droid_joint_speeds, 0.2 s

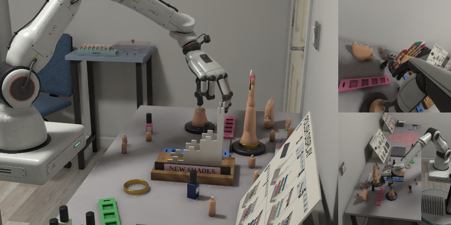R joints -52 34 86 -62 76 85, 557 421 109, -1 1 -100, 82 -57 -1, 88, tips 22 11 177, 34 121 178, 9 121 178, -14 57 94, -30 55 85. Torso joints 482. Base. Camera 796 -1126 627, -23 91 -33, 97 24 -1

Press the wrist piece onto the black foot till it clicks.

[0.00, 0.08, 0.04, 0.00, -0.10, 0.13, 0.35, 0.000, 0.000, 0.000, 0.000, 0.000, 0.000, 0.000, 0.000, 0.000, 0.000, 0.000, 0.000, 0.000, 0.000, 0.000, -0.001, 0.000, 0.000, 0.00]
